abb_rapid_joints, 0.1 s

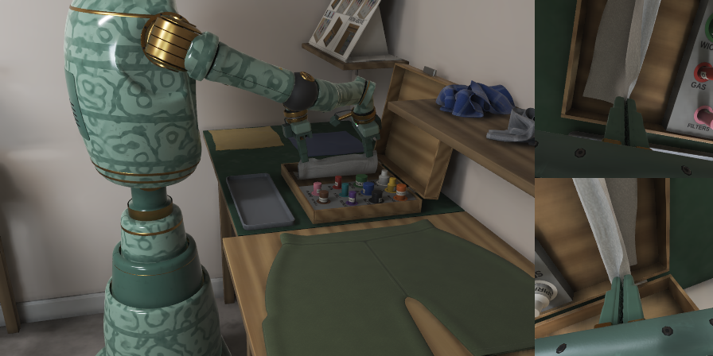R joints 69 9 -69 44 81 -74 -116, 651 -106 88, 28 16 -95, 17 96 21, 2. L joints 64 1 -82 79 81 -101 97, 453 -67 87, 17 -6 -98, -17 -98 3, 2. Torso joints 386. Base. Camera -202 -1396 630, 35 86 -38, 93 -38 -1
T_ROB_R: MoveAbsJ [69.0,9.3,-69.2,43.5,80.7,-74.5,-115.6], vmax, fine, tool0;
T_ROB_R: g_MoveTo 2.2;
T_ROB_L: MoveAbsJ [63.7,1.1,-82.4,78.6,80.7,-101.2,97.4], vmax, fine, tool0;
T_ROB_L: g_MoveTo 2.2;
Set_torso [385.8];
Set_base [0.0,0.0,0.0];

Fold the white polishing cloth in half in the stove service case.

T_ROB_R: MoveAbsJ [67.8,10.1,-68.7,42.4,80.8,-73.1,-118.6], vmax, fine, tool0;
T_ROB_R: g_MoveTo 0.3;
T_ROB_L: MoveAbsJ [62.6,-2.0,-83.0,73.8,79.2,-99.5,95.8], vmax, fine, tool0;
T_ROB_L: g_MoveTo 0.4;
